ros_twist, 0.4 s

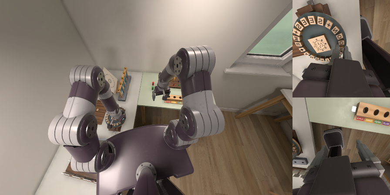R 357 -208 1009, 0 0 -100, 0 -100 0, 94. L 288 121 892, 0 0 -100, -72 -70 0, 16. Base. Camera 8 -16 1645, 50 -12 -86, -23 -97 0

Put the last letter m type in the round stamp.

right_twist: {linear: {x: 0.000, y: 0.000, z: 0.000}, angular: {x: 0.00, y: 0.00, z: 0.00}}
right_gripper: {position: 0.094}
left_twist: {linear: {x: -0.001, y: 0.000, z: -0.001}, angular: {x: 0.00, y: 0.00, z: 0.00}}
left_gripper: {position: 0.031}
cmd_vel: {linear: {x: 0.000, y: 0.000}, angular: {z: 0.000}}
